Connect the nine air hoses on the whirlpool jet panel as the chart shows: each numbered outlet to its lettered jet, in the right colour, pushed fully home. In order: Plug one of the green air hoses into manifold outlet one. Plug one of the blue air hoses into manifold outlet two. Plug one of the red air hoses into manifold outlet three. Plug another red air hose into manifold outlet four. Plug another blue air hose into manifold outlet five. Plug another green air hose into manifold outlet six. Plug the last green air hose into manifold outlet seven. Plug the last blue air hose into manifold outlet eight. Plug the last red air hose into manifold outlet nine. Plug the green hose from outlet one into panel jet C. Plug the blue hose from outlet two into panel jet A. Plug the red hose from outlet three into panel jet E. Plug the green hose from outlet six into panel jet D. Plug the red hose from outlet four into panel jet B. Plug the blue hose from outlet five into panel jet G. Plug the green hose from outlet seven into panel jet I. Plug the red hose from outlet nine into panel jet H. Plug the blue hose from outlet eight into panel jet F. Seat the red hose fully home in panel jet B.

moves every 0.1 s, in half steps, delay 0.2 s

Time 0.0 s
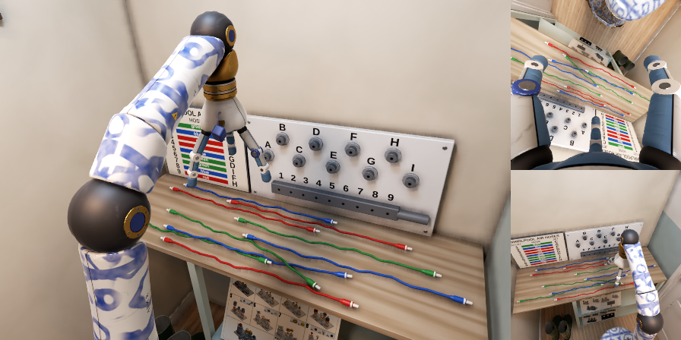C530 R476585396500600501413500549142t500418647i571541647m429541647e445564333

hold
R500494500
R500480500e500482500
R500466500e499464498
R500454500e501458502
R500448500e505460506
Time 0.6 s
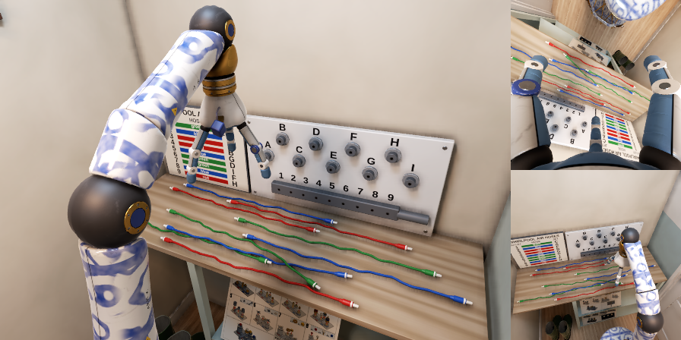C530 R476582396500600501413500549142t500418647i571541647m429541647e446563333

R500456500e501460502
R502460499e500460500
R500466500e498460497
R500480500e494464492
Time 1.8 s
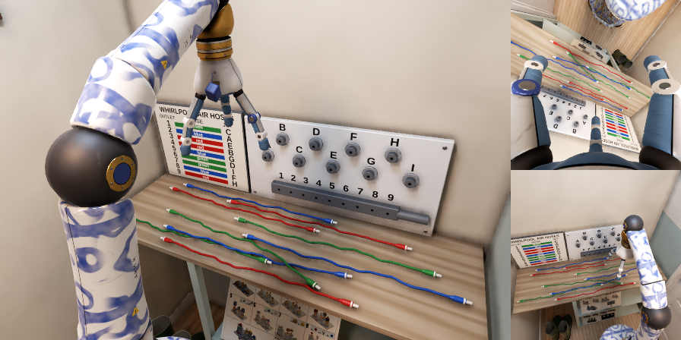C530 R476568396500600501413500549142t500418647i571541647m429541647e445547333

B522502500
B529502499
B534503499
B538504500
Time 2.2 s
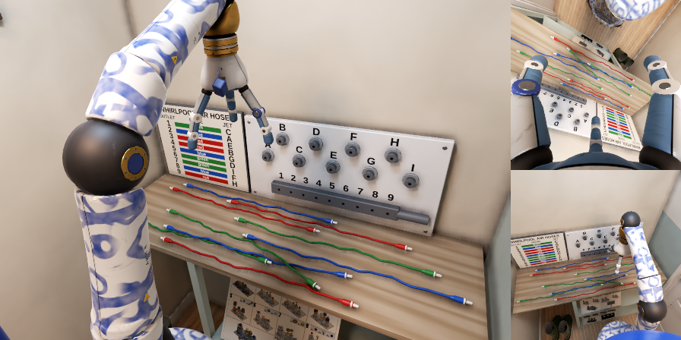C530 R479568403501600501413500549142t500418647i571541647m429541647e448547339

B540504500
B543504499
B543504499
B542504500
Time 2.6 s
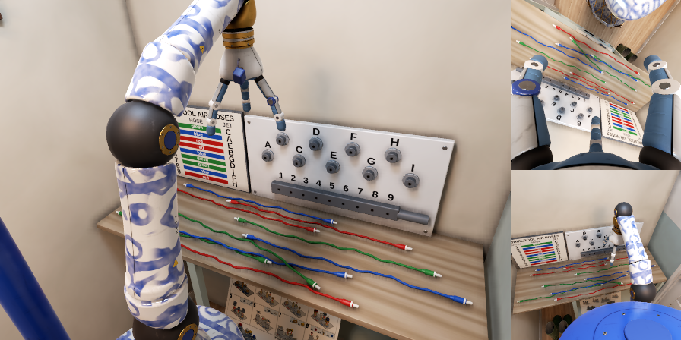C530 R487568419500600501413500549142t500418647i571541647m429541647e455547354

B538504500
B535504499
B529503499
B522502500
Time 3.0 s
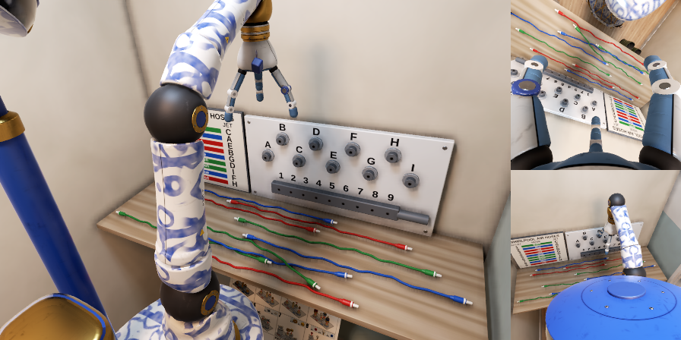C530 R494568435500600501413500549142t500418647i571541647m429541647e462547370

R499498496 B515501500
B507501500
hold
hold
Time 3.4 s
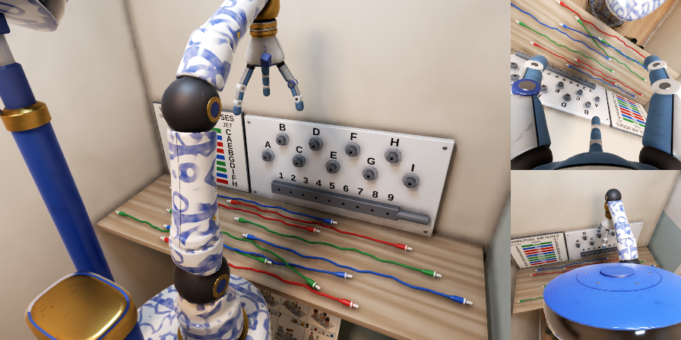C530 R498568443500600501413500549142t500418647i571541647m429541647e466547380

hold
hold
hold
hold
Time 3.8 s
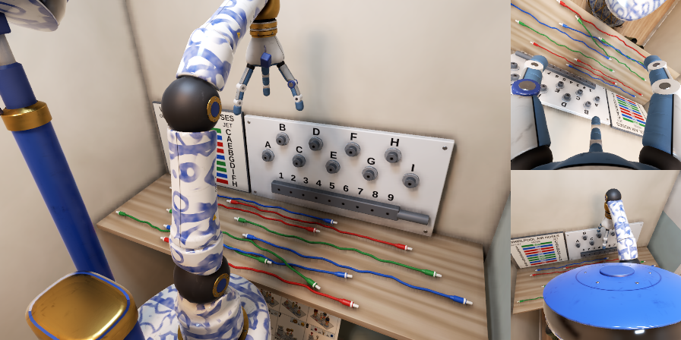C530 R498568443500600501413500549142t500418647i571541647m429541647e466547380

Rt500497499i503502499m497502499
Rt500489494i510506494m490506494
Rt500480487i518510488m482510488
Rt500478483i521512484m479512484
Rt500484486i516509487m484509487
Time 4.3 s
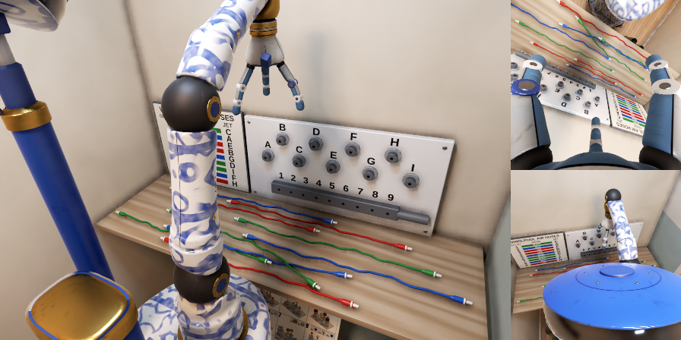C530 R498568443500600501413500549142t500414645i574543645m426543645e466547380

hold
Rt500497497
hold
hold
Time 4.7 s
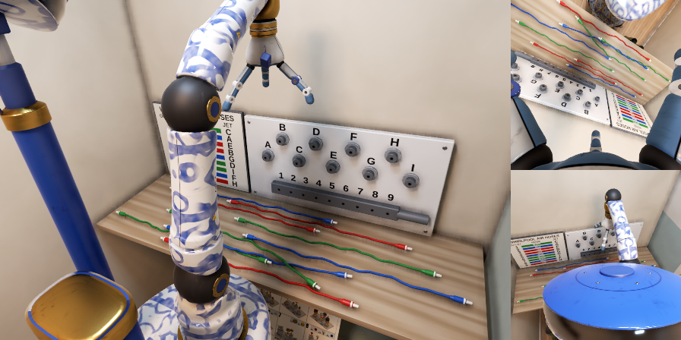C530 R498568443500600501413500549142t500392628i594554630m406554630e466547380

R503510500
R507526502
R514552505498504501500
R520578507498510501500
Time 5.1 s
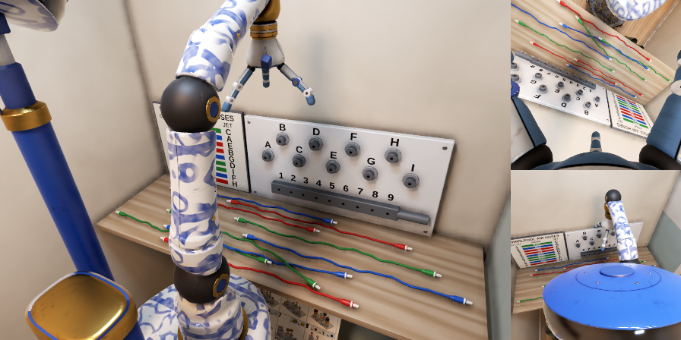C530 R498569443500600501413500549142t500391627i595555629m405555629e466547380

R524600510498514501500
R525614511497516500500
R528618512496516501500
R529622513497516502500
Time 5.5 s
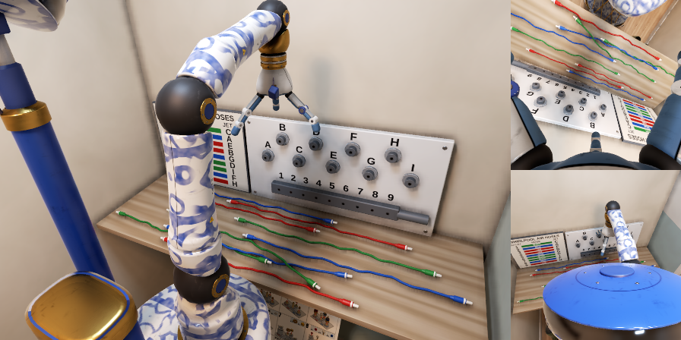C530 R502585445499600499416500555142t500391627i595555629m405555629e465546377

R528622512498516501500
R527622510497516500500
R528622512497516500500
R529622513497516500500
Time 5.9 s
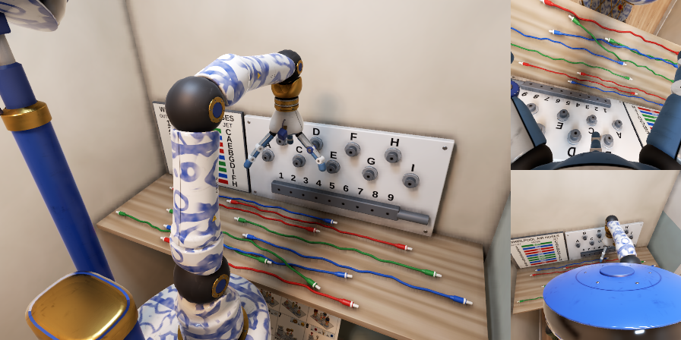C530 R509615448497600496425501566142t500391627i595555629m405555629e468547380

R528620512497516500500
R525622511497516500500
R525620511496514498500
R524620510496516498500
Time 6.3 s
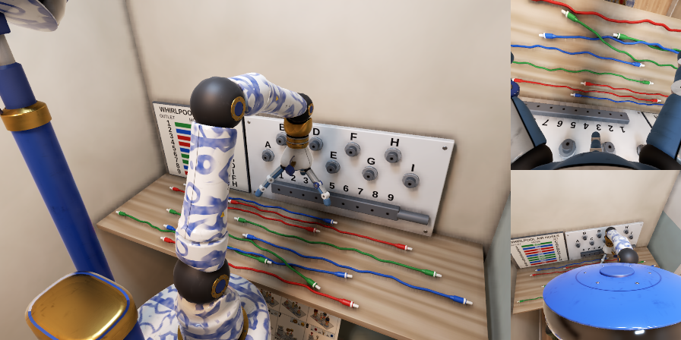C530 R515643450495600493433502574142t500391627i595555629m405555629e476550390

R521612509499516498500
R518598507499514498500
R511572505499512498500
R505546504499508498500
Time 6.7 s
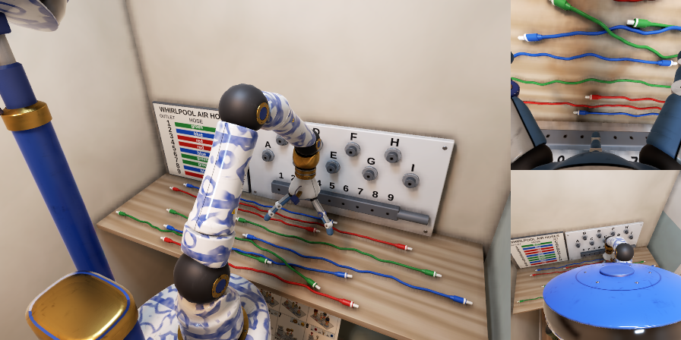C530 R520669452494599490442505581142t500391627i595555629m405555629e486558402

R503522500499504498500
R500506500
hold
R500500500
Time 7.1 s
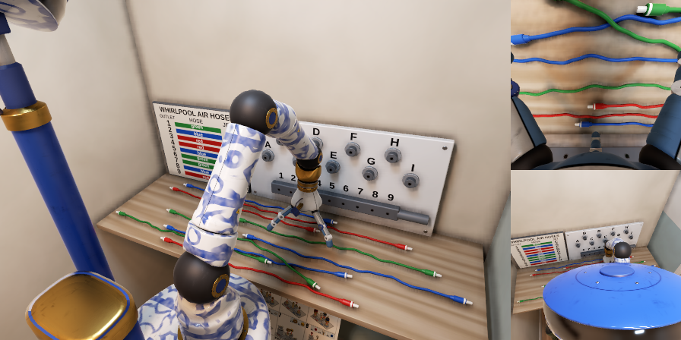C530 R521678453494599489447506584142t500391627i595555629m405555629e490563408

hold
R502506503
R506512508
R510520517
R516528525
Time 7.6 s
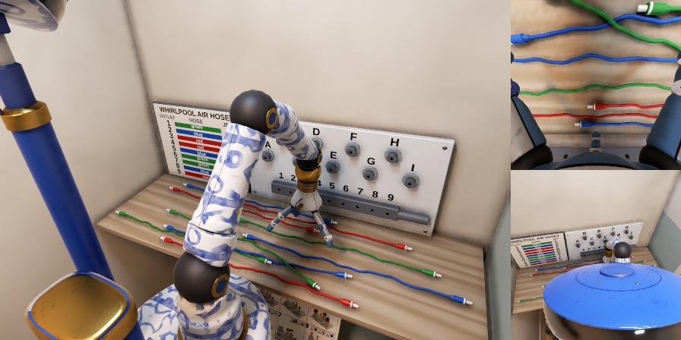C530 R521678453495599489447506584142t500391627i595555629m405555629e490563409

R519530533
R522528536
R520528535
R516530533
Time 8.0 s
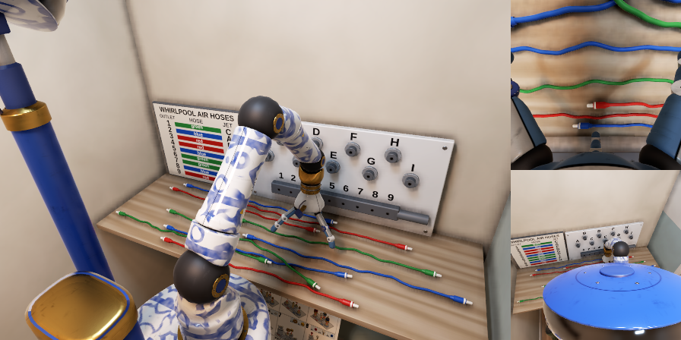C530 R525684459494599489447506584142t500391627i595555629m405555629e494569414

R512526523
R505520511
R499510498
R493504488
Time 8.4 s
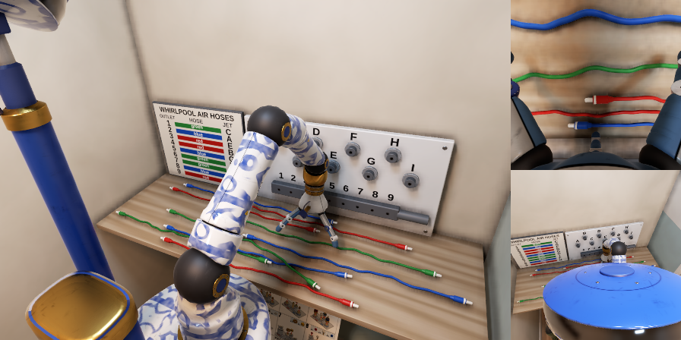C530 R528690465494599489447507584142t500391627i595555629m405555629e498576420

R489500478
R486498473
R487498475
R489500478
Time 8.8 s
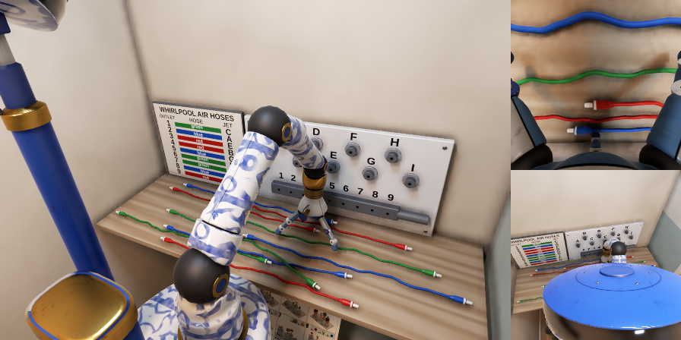C530 R527692463494599489447506584142t500391627i595555629m405555629e498575419

R493494488
R498484497
R498472497
R496458491
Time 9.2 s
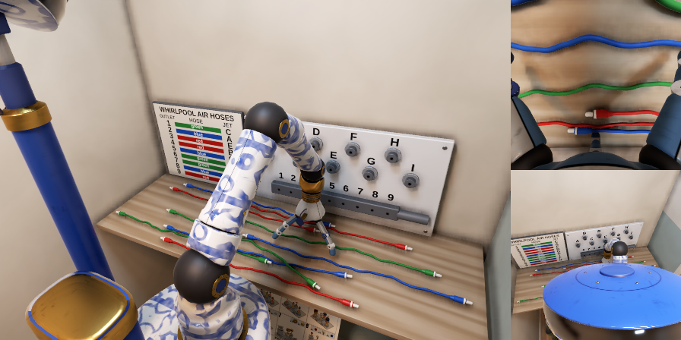C530 R525691459495599489447506584142t500391627i595555629m404555629e496572417

R494450485
R491450481
R491462484
R493476488
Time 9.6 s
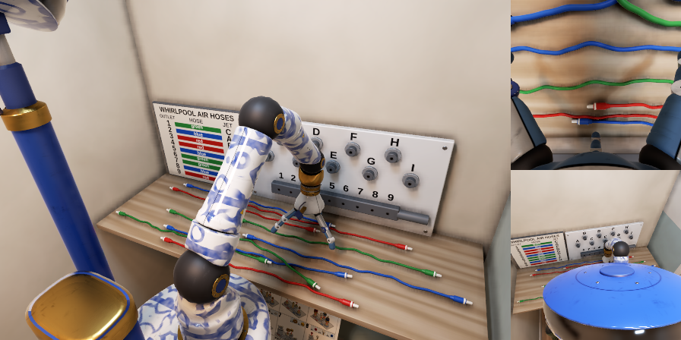C530 R524683457495599489447506584142t500391627i595555629m404555629e493567413

R498488494
R499496498
hold
hold
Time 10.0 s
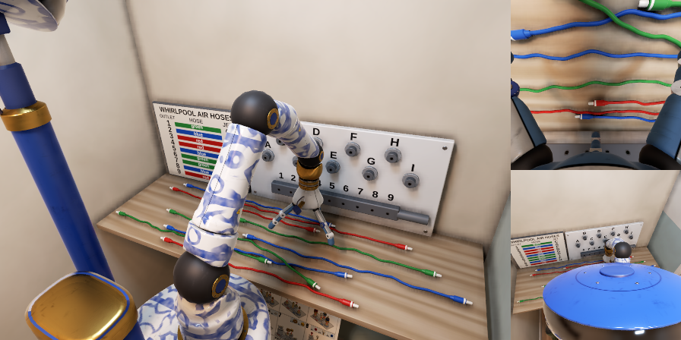C530 R523677454495599489447506584142t500391627i595555629m404555629e491563409

hold
Rt500502502i498499502m502499502
Rt500509508i492495507m508495507
Rt500518515i483490514m517490514
Rt500523516i479488515m521488515
Rt500518511i483490511m517490511
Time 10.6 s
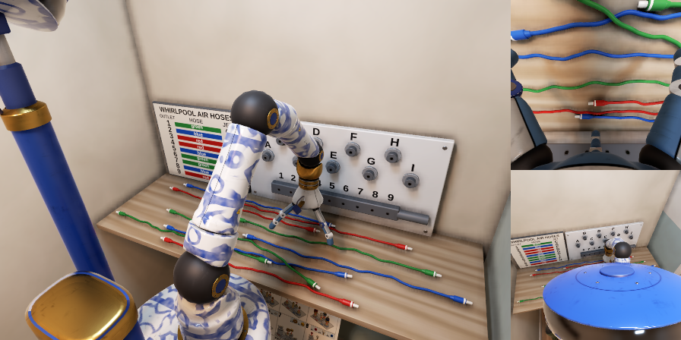C530 R522677454495599489447506584142t500397632i591552633m409552633e491563409

Rt500510506
hold
hold
R501490502t500502500i498499501m502499501
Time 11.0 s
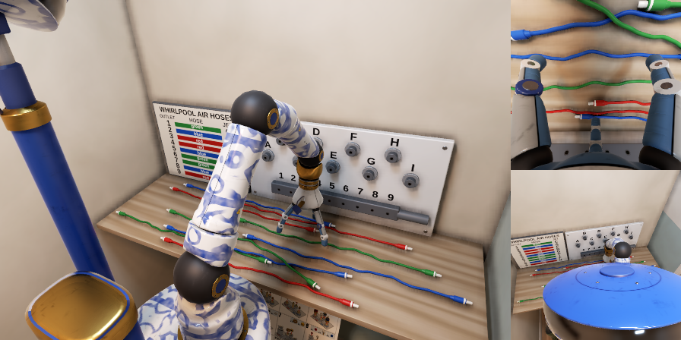C530 R522677454495599489447506584142t500417646i573542646m427542646e491563409

R502482503500502500500t500507499i493497500m507496500
R505480506502506499500t500512499i489494500m511494500
R507478512502512496500t500511500i490495500m510494500
R511476519501518494500t500509500i491494500m510495500
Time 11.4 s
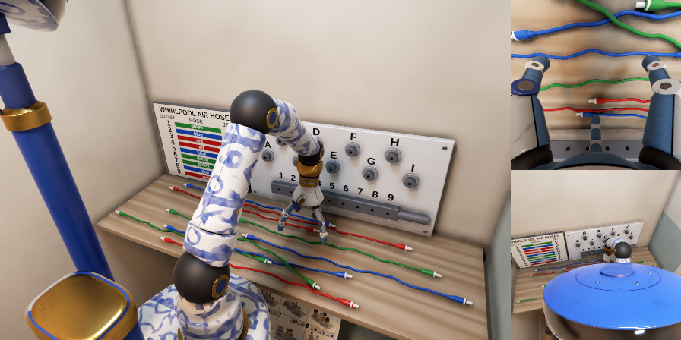C530 R523674455495599489448506585138t500423647i567539647m433538647e490562408

R514478522501524492500t500506500i490494500m510494500
R514484527503528490500t500505500i491494500m510494500
R517490530503530490500t500505500i490495500m510494500
R518494531503532490500t500507500i490495500m510494500
